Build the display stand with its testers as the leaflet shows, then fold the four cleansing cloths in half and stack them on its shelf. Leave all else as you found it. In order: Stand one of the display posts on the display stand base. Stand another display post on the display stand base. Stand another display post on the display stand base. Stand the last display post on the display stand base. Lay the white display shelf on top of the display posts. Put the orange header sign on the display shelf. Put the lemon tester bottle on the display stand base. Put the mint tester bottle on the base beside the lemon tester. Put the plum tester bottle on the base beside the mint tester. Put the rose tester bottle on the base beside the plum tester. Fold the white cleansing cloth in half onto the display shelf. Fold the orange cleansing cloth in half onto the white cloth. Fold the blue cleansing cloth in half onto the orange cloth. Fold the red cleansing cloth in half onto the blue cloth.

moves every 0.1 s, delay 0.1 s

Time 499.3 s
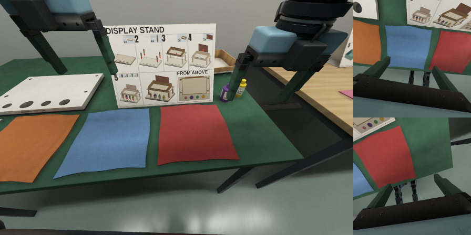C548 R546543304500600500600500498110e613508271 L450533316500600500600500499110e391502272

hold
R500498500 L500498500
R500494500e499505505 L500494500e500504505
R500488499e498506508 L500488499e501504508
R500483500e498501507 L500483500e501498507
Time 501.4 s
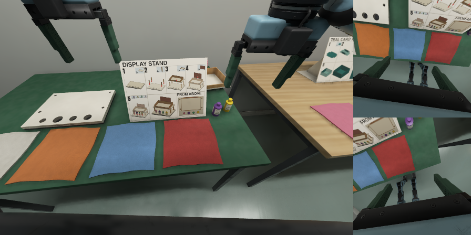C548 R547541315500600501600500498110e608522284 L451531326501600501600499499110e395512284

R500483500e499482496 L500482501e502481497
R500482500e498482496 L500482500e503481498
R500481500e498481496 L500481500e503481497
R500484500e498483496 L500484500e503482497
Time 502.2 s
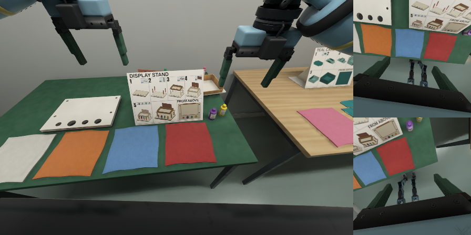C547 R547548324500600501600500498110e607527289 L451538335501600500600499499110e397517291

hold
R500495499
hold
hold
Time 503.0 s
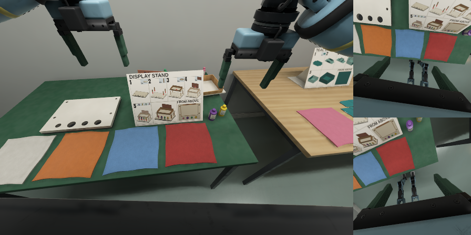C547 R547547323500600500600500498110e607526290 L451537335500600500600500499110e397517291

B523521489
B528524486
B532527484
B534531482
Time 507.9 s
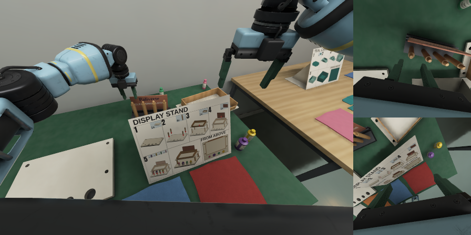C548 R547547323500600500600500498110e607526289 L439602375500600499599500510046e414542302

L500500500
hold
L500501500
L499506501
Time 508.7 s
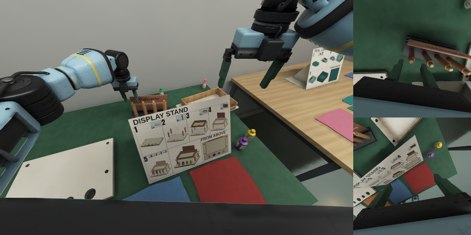C548 R547547323500600500600500498110e607526289 L439608376500600500599500510046e415546303

L500527501
L500527501
L500526500
L500521500
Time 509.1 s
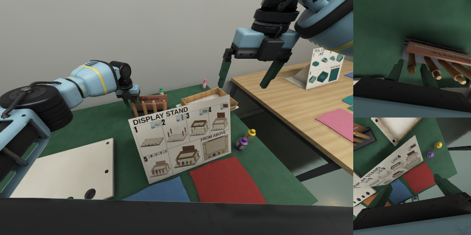C548 R547547323500600500600500498110e607526289 L439620376500600500599500510046e418552303

L500515500
L500507501
L500503500
hold
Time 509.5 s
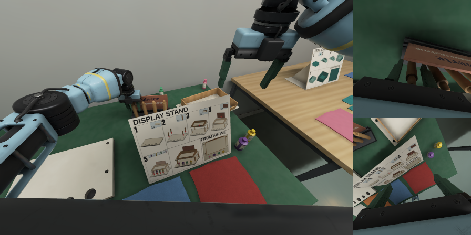C548 R547547323500600500600500498110e607526289 L439626376500600500600500510046e419555303

L499500500500500501460
L500500500500500501460
L500500500500500500463
L500500500
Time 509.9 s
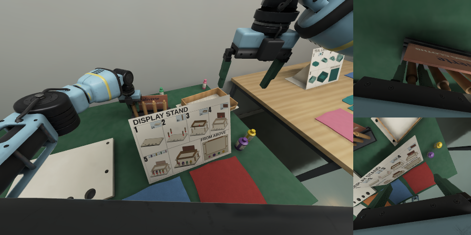C548 R547547323500600500600500498110e607526289 L439626376499600500599501510022e419555303

hold
hold
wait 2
L500495500e498494501
L500490500e496491500
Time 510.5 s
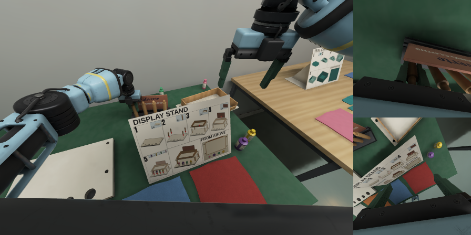C548 R547547323500600500600500498110e607526289 L439625376500600500600500510021e419554303

L500484500e495489500
L500479499e494488499
L500477499
L497478498
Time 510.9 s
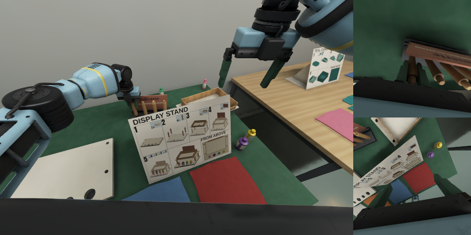C548 R547547323500600500600500498110e607526289 L439618376500600500600500510021e417549303

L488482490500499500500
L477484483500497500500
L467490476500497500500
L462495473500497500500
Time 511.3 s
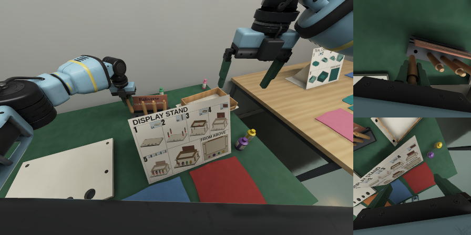C548 R547547323500600500600500498110e607526289 L432610371499600500599501513021e402545298

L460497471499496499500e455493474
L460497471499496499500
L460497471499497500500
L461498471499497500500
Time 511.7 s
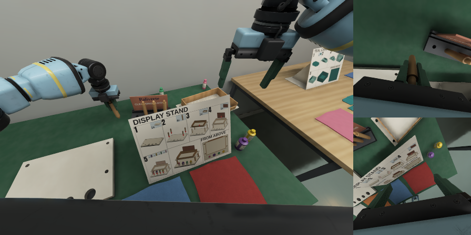C548 R547547323500600500600500498110e607526289 L415609359500600500598500518021e384543286

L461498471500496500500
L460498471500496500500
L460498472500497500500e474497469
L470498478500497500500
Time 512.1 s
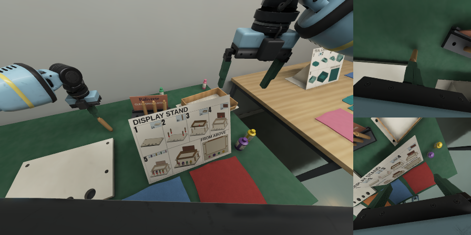C548 R547547323500600500600500498110e607526289 L397608347500600501597500523000e371542272

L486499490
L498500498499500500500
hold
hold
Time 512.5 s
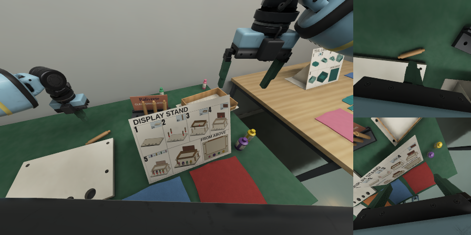C548 R547547323500600500600500498110e607526289 L392607343500600500597500524000e369542269

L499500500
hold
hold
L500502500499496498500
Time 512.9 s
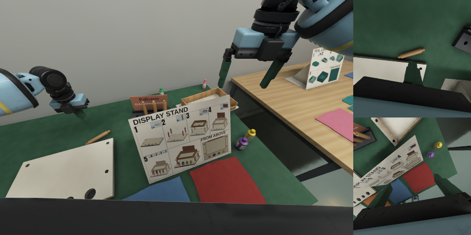C548 R547547323500600500600500498110e607526289 L392607343500600500597500524000e369542269

L501503499499492496510
L501505498499488494507
L501507498498485493500
L501508498498483492500
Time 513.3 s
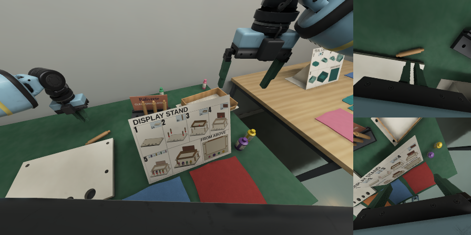C548 R547547323500600500600500498110e607526289 L392609342506600499593494537004e368543269

L502508498498482492505
L502507498497482492500
L502507499497483492505
L501507499498483492500
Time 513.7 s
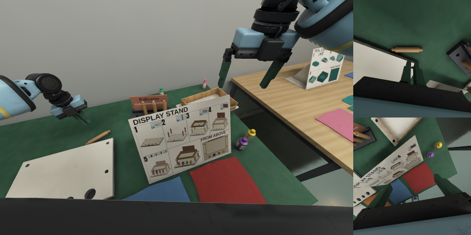C548 R547547323500600500600500498110e607526289 L393612341518598498578486561011e367546267

L501507498498482492500
L501507498498482491500
L502507499498483491504
L501507499498483492500e496501493
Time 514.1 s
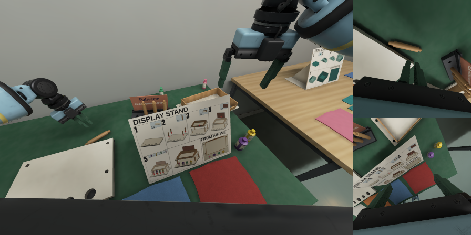C548 R547547323500600500600500498110e607526289 L393615341531595502558480579015e366548264

L501507499498482492503
L502506500498482492500
L501507499498483492500
L501507499498483491500
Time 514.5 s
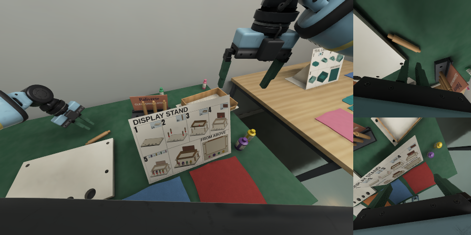C548 R547547323500600500600500498110e607526289 L394618341540591508532478592018e364549261

L501507499498483492505
L500507500498483492500
L500507500498483492500
L501507500498482491500
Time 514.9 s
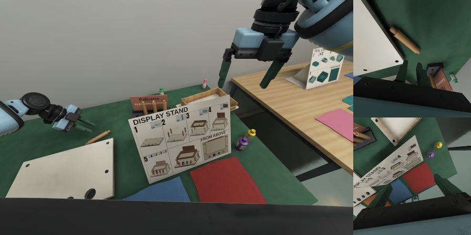C548 R547547323500600500600500498110e607526289 L394622340548586517505478597023e362551257

L501506500498482491504
L500507500497483492500
L499507500497483492503
L500507500498483492500
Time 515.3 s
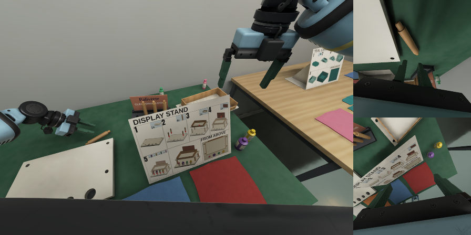C548 R547547323500600500600500498110e607526289 L394625340552581527477483596030e360552253

L500506500498482492500
L499506500498482492500
L499507500498483492505
L499507500498483492500
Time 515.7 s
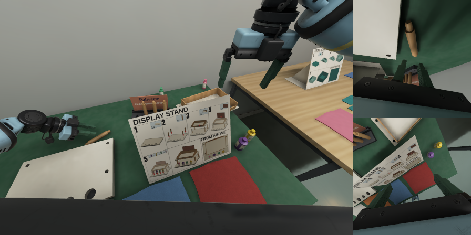C548 R547547323500600500600500498110e607526289 L394627340553576539451490586035e359553249

L499507499498483492500
L499506500498486493500
L499504500499490495500
hold
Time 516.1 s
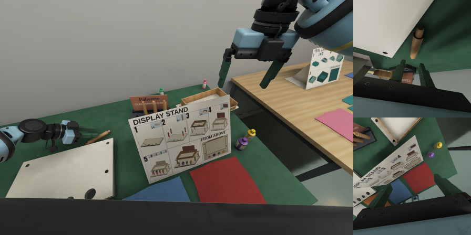C548 R547547323500600500600500498110e607526289 L393630340551571548432499574035e358553246

hold
L501500500500500500500
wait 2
L500501500
L500503500
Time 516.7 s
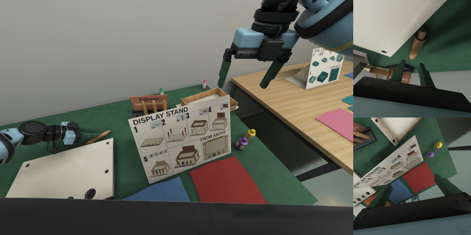C548 R547547323500600500600500498110e607526289 L393630340550571550430500571035e358553246

L500505501500501500497
L501505501e502499507
L501505501e501499505
L500505502500500500500
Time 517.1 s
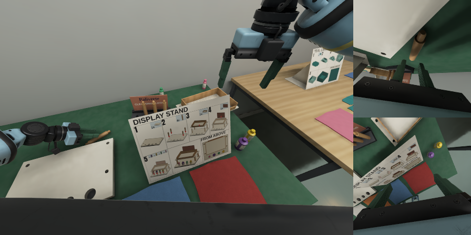C548 R547547324500600500600500498110e607526289 L394632341551571549431500572032e359554247

L501507500499501500500
L501504502
L501506501
L500506501
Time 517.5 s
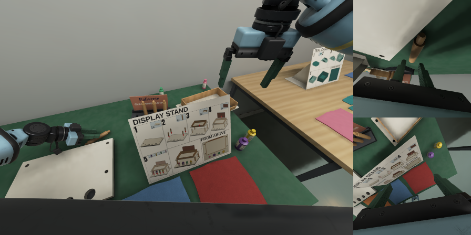C548 R547547323500600500600500498110e607526289 L394634341551571548431500573032e359555249

L500506500
L500506500
L500506500
L500506500
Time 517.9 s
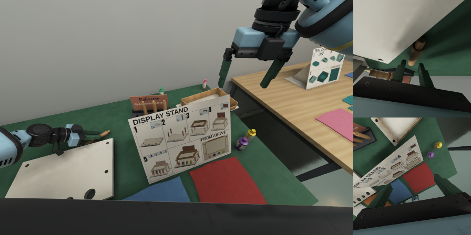C548 R547547323500600500600500498110e607526289 L394637341551571548431500573032e360556249

L500506500
L500505500
L499505500
L499505500
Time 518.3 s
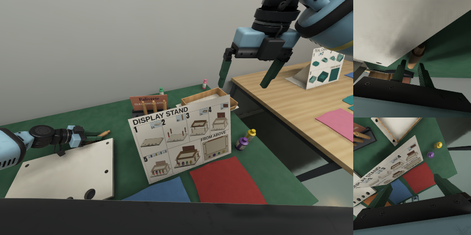C548 R547547323500600500600500498110e607526289 L394639341551571548431500573032e360557250

hold
L501501500
hold
hold
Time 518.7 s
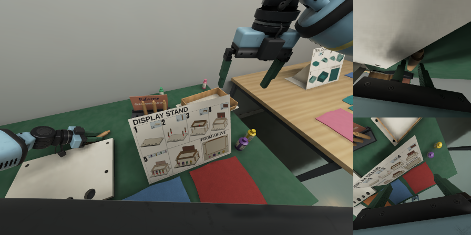C548 R547547323500600500600500498110e607526289 L394640341551571548431500573032e360557250

hold
L500501500
L500502500
L500502500
L500502500
L500503500
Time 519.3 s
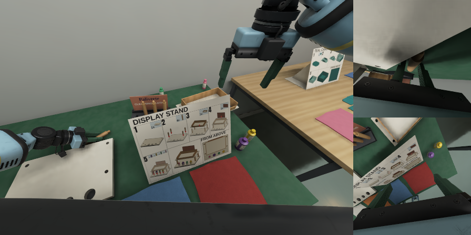C548 R547547323500600500600500498110e607526289 L394641341551571548431500573032e360558251

hold
L500500500
hold
hold
hold
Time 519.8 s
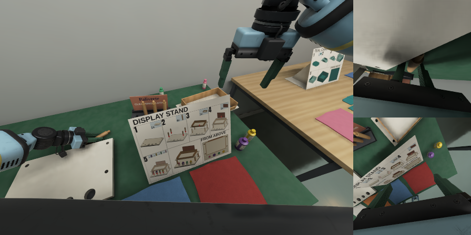C548 R547547323500600500600500498110e607526289 L394642341551571548431500573032e361558251

hold
hold
L500500500500500500468
hold
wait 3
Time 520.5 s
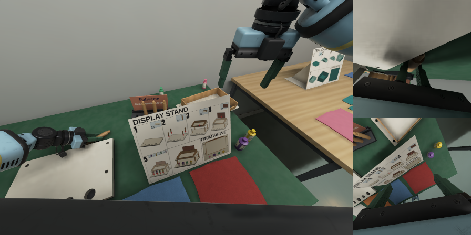C548 R547547323500600500600500498110e607526289 L394642341551571548431500573021e361558251

hold
L500496500
L500491500
L499486500
L500483500
L500482499
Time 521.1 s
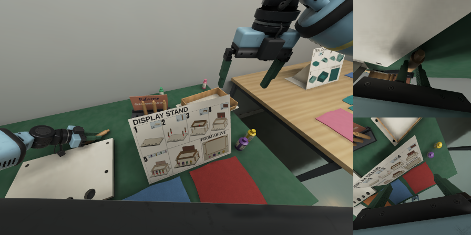C548 R547547323500600500600500498110e607526289 L394637341551571548431500573021e359555249

L500482499
L498483499
L496483497500501501500
L492485494498503505500
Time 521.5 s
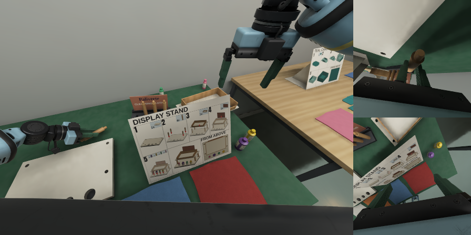C548 R547547323500600500600500498110e607526289 L393630340551571548431500573021e358552246

L488489491497505510500
L485493489496507513500
L482495487496507514500
L480496487496507515500
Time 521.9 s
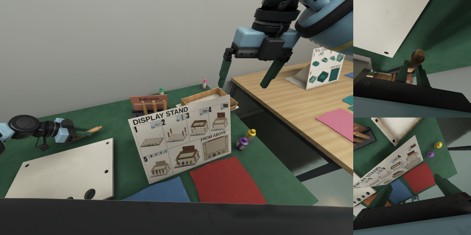C548 R547547323500600500600500498110e607526289 L388625336543580541438493578021e357549242

L480496487496507515500
L480496486496507515500
L480495486496507514500
L479495486496506514500
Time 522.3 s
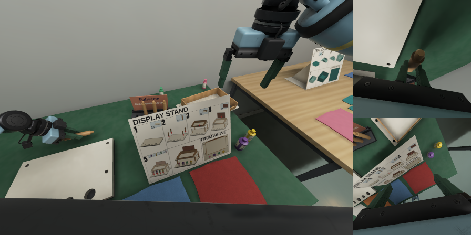C548 R547547323500600500600500498110e607526289 L379623330528590533449485585021e356547239

L479495487496506515500
L479495487496507515500
L480495487496507514500
L479495487496507515500
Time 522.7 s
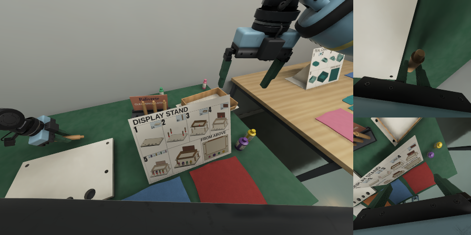C548 R547547323500600500600500498110e607526289 L370621325511596525462481590021e355546236

L480495487496507515500
L480495487496507515500
L479496487495507514500
L479497487495507514500
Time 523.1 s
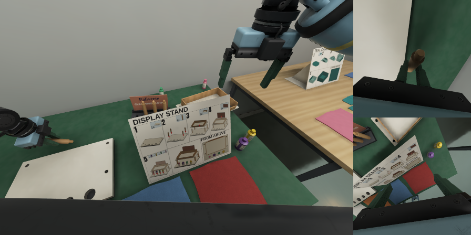C548 R547547323500600500600500498110e607526289 L361619319492598519476479595021e355546234

L479498487496507515500
L479499486496507515500
L478499486496506514500
L478500486496507514500
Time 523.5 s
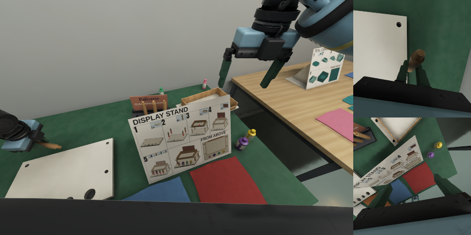C548 R547547323500600500600500498110e607526289 L352618313473595515490482598021e355545231

L478501487496507515500
L478502486496507515500
L478502487497507514500
L478502486496507514500
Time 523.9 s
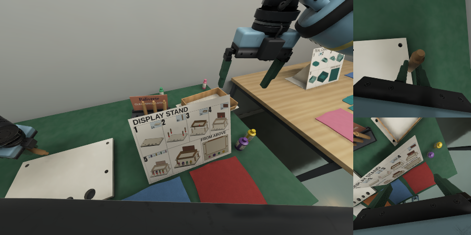C548 R547547323500600500600500498110e607526289 L342618307455588513504487599021e354545227

L479502486496506515500
L479502487496506515500
Re500500499 L479501488496507514500e500503491
L482501489497506512500
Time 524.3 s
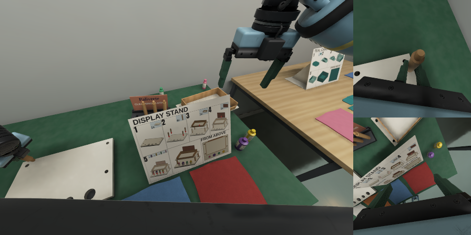C548 R547547323500600500600500498110e607526289 L333619302438577514516495599021e354545224

L488500493498504508500
L494501495499502504500
hold
hold
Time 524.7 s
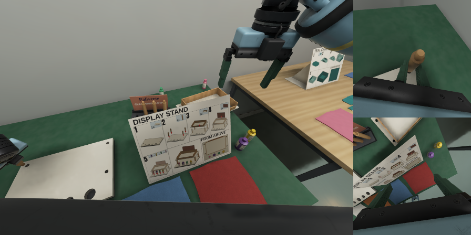C548 R547547323500600500600500498110e607526289 L329619299431571515522500598021e354545222

hold
L500501501
L500503501500499501500
L500505501
L500506501
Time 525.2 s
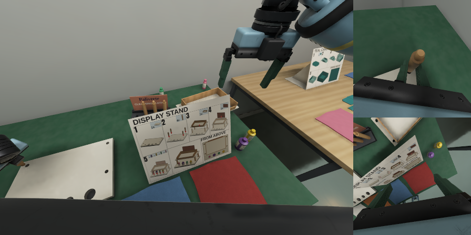C548 R547547323500600500600500498110e607526289 L329620299430570515521500598021e354546223

L501505501
L501505501
L500505500
L500505500
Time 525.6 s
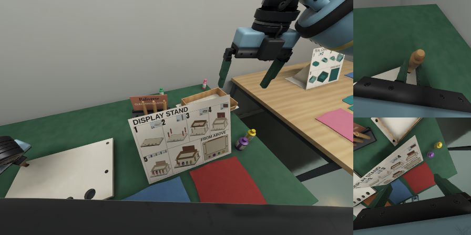C548 R547547323500600500600500498110e607526289 L329622299430570515521500598021e354546225

L500500500
hold
hold
hold
